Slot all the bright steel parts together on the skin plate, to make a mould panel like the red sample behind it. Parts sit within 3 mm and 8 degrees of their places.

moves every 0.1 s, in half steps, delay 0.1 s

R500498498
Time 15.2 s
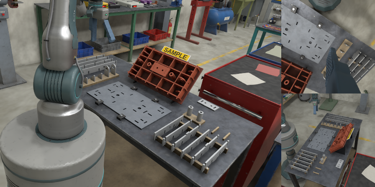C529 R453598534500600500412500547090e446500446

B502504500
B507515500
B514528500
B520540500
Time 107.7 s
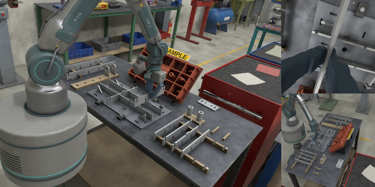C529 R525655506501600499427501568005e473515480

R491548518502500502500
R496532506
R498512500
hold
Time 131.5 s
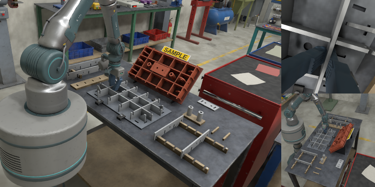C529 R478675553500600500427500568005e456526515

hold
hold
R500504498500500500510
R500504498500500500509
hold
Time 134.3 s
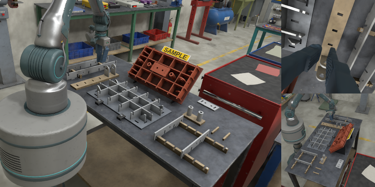C529 R450646590500600499427501568015e435521518

R436498585
R436498585
R436498585
R438500585
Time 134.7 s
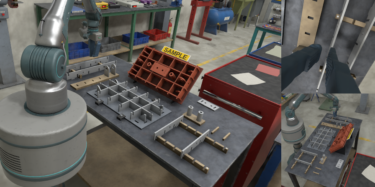C529 R437646608500600499427501568015e428531528

R440510581
R445524573
R456546554
R472564535
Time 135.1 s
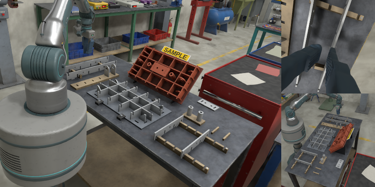C529 R425651624500600499427501568015e423545539

R487568517
R498556504
R502530498
R502508496
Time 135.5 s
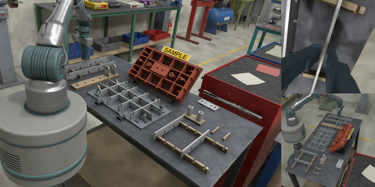C529 R423663627500600500427500568015e422553543

hold
hold
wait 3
R504496496
hold
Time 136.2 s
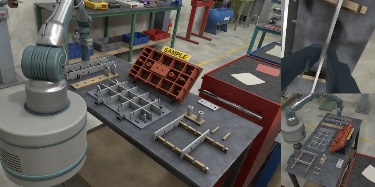C529 R423663627500600500427500568015e422552543

hold
hold
R502508500
R502520502
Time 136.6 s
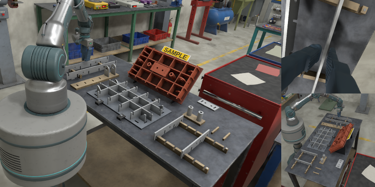C529 R424664627500600500427500568015e422553543

R502534500
R502540496
R502536494
R504526494
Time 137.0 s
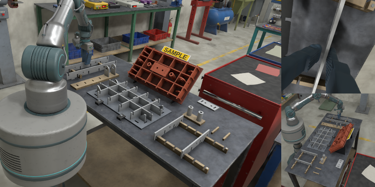C529 R424672627500600500427500568015e422558546

R502512496
hold
hold
R502496496500500500485
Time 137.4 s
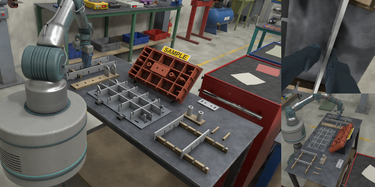C529 R424674627500600500427500568015e422559546

hold
hold
hold
hold
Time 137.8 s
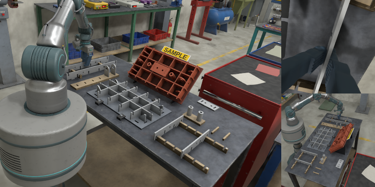C529 R424674627500600500427500568005e422559546

hold
R500480498
R500458498
R500424498
R504398494502498500500
R521392481502490500500
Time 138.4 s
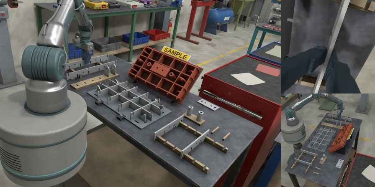C529 R424664627500600500427500568006e422551542

R540402466500482500500
R562432447498472500500
R575460434498466500500
R583482428500462500500
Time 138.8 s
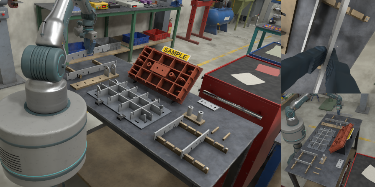C529 R434648618500600500416500555005e428537533

R585490428500462500500
R583494426498462498500
R583492428498464498500
R583492428498464498500
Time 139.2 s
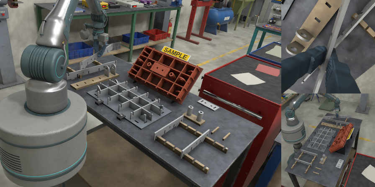C529 R451648604500600501404500528005e437528525

R583492426498462500500
R583494426498462500500
R583492428500464498500
R583494428500464498500
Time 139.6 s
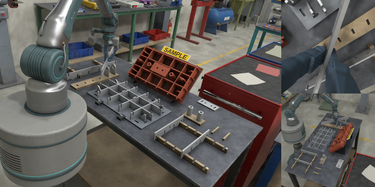C529 R469648589499600501400499499005e445523517

R583492428498462498500
R583494428498462498500
R583492428498462498500
R581494428498462500500
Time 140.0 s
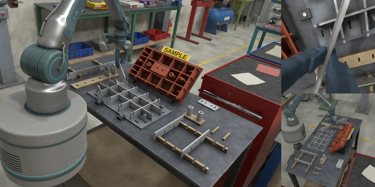C529 R486648574500600501405500470005e453520509

R581492428500464500500
R583494428500464498500
R581496428498462498500
R575510432498464498500
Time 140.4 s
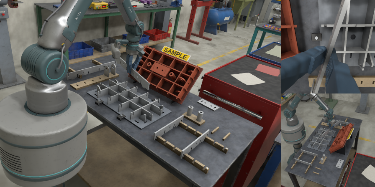C529 R504648559500600501417500444005e462519502

R569526439500468498500
R550546456500478498500
R527556473498488498500
R508550490
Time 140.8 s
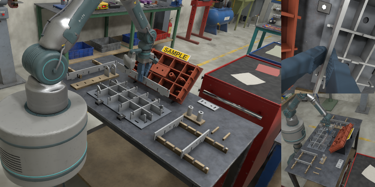C529 R517656548499600501431500428005e471524501

R500530498500498498500
R496510500
hold
hold
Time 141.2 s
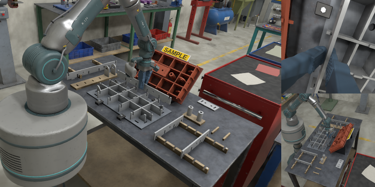C529 R518663547500600501432501427005e473526503

hold
hold
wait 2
R496494500
R494494500
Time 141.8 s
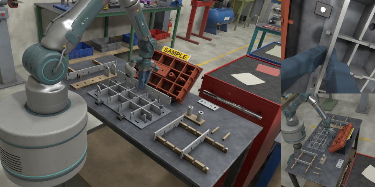C529 R518663547500600501432501427005e473527503

hold
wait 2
R500494500
R500496502
R500498502
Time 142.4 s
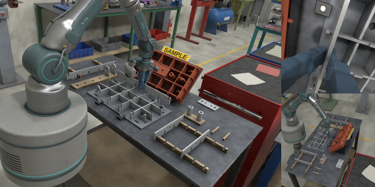C529 R518663547500600501432501427005e473527503

R498498500
R496500498
R496502498
R496504498
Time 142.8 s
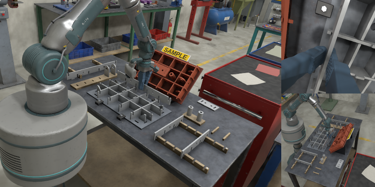C529 R518664548500600501432501427005e473528504

R498506500
R498508500
R498510500500502500500
R498510498
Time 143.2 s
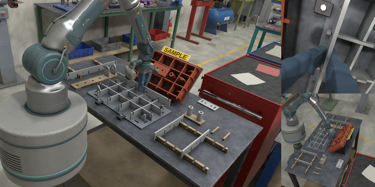C529 R518667548500600500432500427005e474530505

R498510498500500500500
R498510500
R496510500
R496510498
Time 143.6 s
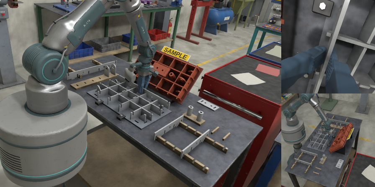C529 R518671548500600500431500427005e476532507

R498510498
R498508498
R498506500
R496502500
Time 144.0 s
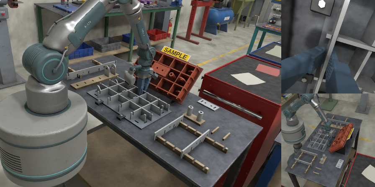C529 R518674548500600500431500427005e477534508

hold
hold
R498502498500500500510
R498502498500500500509
hold
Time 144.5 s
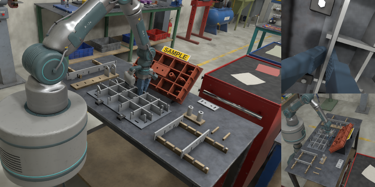C529 R518674548500600500432500427006e477534508

hold
hold
hold
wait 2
R494490496
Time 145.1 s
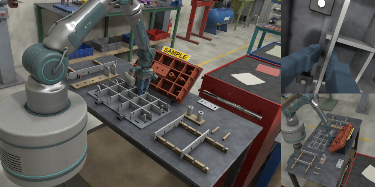C529 R518675548500600500432500427015e477534508

R492480494
R494460496
R496438498
R498412500
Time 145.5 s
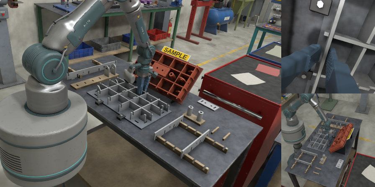C529 R517668547500600501432500427015e474529505

R494398502500502500500
R479398515498512500500
R461410530498522500500
R446438545500530500500
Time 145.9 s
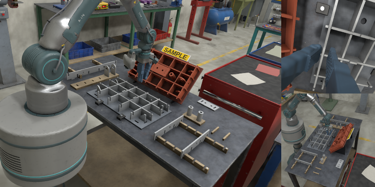C529 R513647550500600500426500433015e465519499

R436466551500536500500
R430486555500538502500
R430494555500538502500
R430498553500538500500
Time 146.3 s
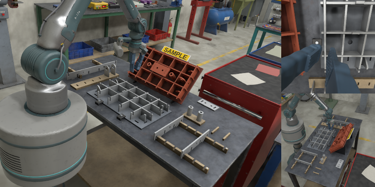C529 R499643562500600500410500456015e457517503

R430500553502538500500
R432498555502538500500
R432498555502538502500
R432498553502538502500
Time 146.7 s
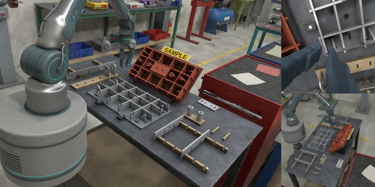C529 R485643574500600500402500483015e450519509

R432498551500540500500
R432496553500540500500
R432498555502538502500
R434498553502538502500
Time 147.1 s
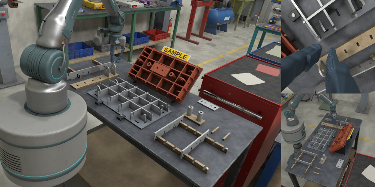C529 R471643585500600500401500512015e444521515

R434498551502538500500
R432498553502538500500
R432498553502538500500
R434498553502538502500
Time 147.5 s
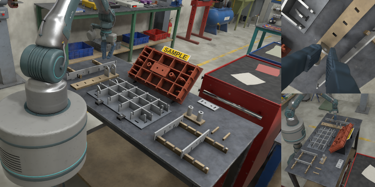C529 R457643597501600500408501539015e438525521

R434502553502538502500
R436516551500538500500
R440534547502534500500
R456556534502526502500
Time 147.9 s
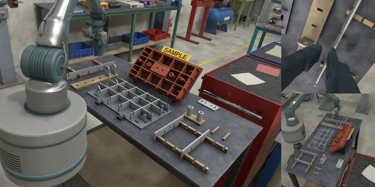C529 R443647609501600500422501563015e431532529

R473570519502516502500
R488570509
R496558500
R502532496502500500500
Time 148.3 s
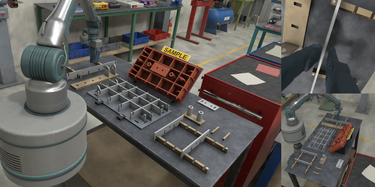C529 R439662612500600500427500568015e430541536

hold
hold
hold
R500498498
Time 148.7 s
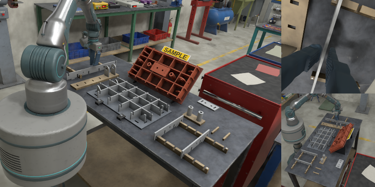C529 R439663612500600500427500568015e430541536

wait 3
R504496496
hold
R504496496
hold
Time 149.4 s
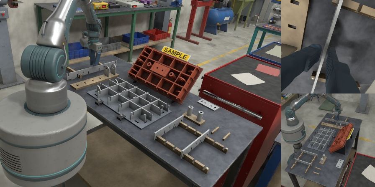C529 R440663611500600500427500568015e431541536

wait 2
R502508498
R502522498
R502534498
R502540498
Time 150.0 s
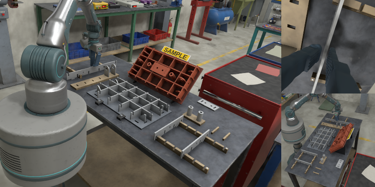C529 R440666612500600500427500568015e431544538

R502536496
R502526494
R502512494
R502502496
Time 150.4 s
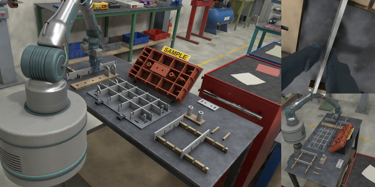C529 R440674611500600500427500568015e431547540

hold
R500496498500500502485
hold
R502498498500500500500
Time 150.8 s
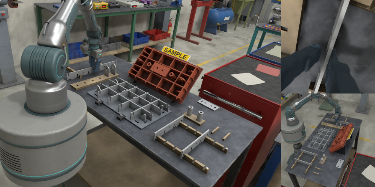C529 R440674611500600500427500568010e432547540

hold
hold
hold
R500480498
R500460498
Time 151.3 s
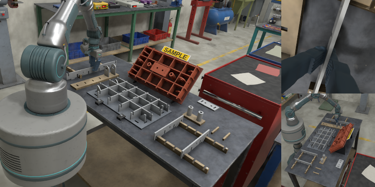C529 R440674611500600500427500568005e431547539

R500428498
R504400494500498500500
R511392475500490500500
R520400455500480500500
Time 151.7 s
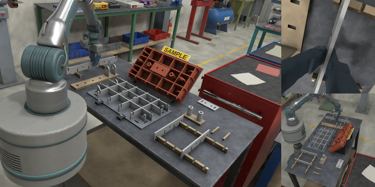C529 R441659610500600500426500567005e431536532

R529430433500472500500
R536460418500466500500
R540484410500462500500
R540490410498462500500
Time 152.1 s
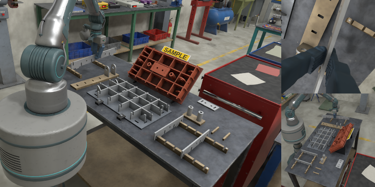C529 R447648596500600501412499548005e434523520

R540492410498464500500
R540492410498464498500
R538492410498462498500
R538492410498462500500
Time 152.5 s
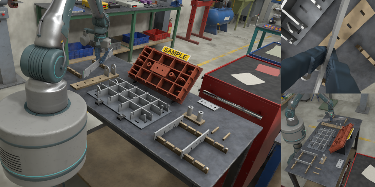C529 R455648577500600501402500521005e437516510

R538494410498464500500
R540494410498464500500
R538494410498462498500
R538492412498462498500
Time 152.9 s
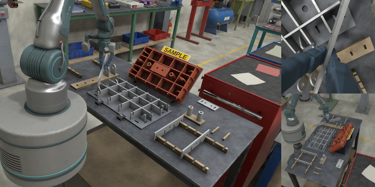C529 R463648559500600501400500492005e441510500

R538494412498462498500
R538494412498464500500
R538494412498464498500
R538492410498464498500
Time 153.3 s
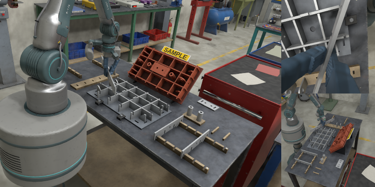C529 R471648541499600501407500464005e444506490

R538494410498462498500
R538498412498462498500
R536510414498464498500
R532526420498468500500
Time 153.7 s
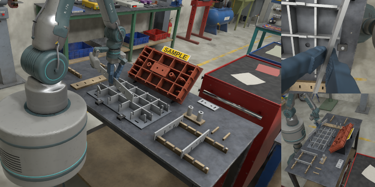C529 R479648522500600501421501439005e447504482

R523546441498476500500
R514558465498486498500
R505550486
R500532496
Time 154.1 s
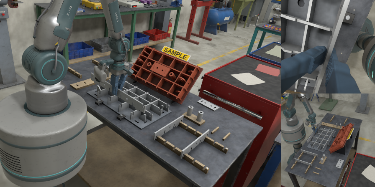C529 R484659511500600500432500427005e457509486

R498510498
R496498498
hold
hold
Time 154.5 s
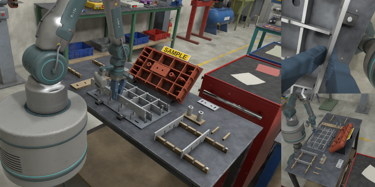C529 R484663511500600500432500427005e458510487

hold
hold
hold
R496496500
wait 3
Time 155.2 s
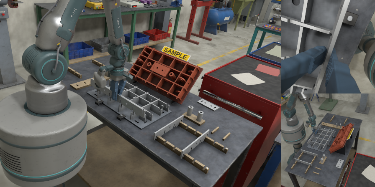C529 R484663511500600500432500427005e458510488

R500496502
hold
R500498502
R498498500
R498500500
